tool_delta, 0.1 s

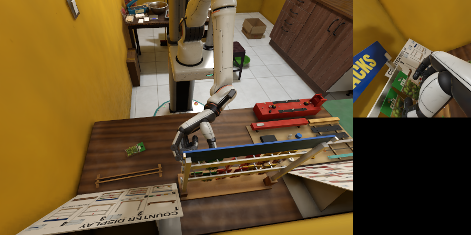R 68 508 202, 6 37 -93, -100 1 -6, 35, tips 21 27 161, 22 106 164, 9 61 98, -14 57 86, -31 56 78. Base. Camera 743, 1 79 61, 100 -1 0

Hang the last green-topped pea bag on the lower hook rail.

R500500500500500500499t501501500i500500500m500501506r500500505l501499506 B500500500
